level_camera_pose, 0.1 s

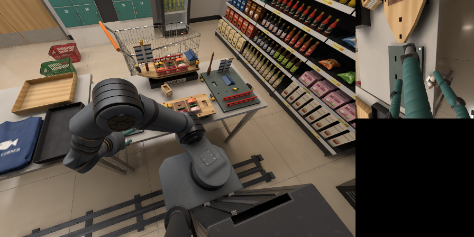R -252 604 294, 9 76 65, 85 28 -45, 89. Base. Camera 728, 0 85 53, 100 0 0
R437651324509576565585528455089 B500500500

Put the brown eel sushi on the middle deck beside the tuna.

R427658318510571570583532455089
